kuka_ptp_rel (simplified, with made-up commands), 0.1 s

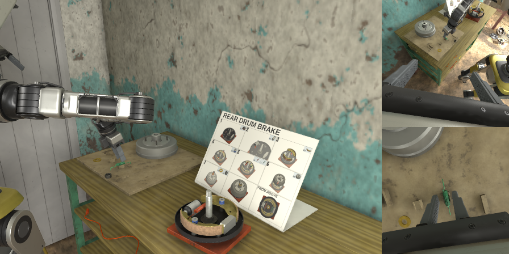R joints 66 73 -89 126 -127 79 100, 372 -328 59, 23 -20 -95, -67 -75 0, 28. L joints 79 48 -44 99 123 -89 138, 411 123 389, -7 -77 -64, -98 16 -9, 110. Torso joints 457. Base. Camera -826 -841 631, 93 17 -34, 18 -98 -2

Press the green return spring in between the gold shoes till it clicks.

R: PTP_REL {A1 -0.48, A2 -0.28, A3 -0.24, A4 -0.40, A5 -0.57, A6 -0.46, A7 0.21}
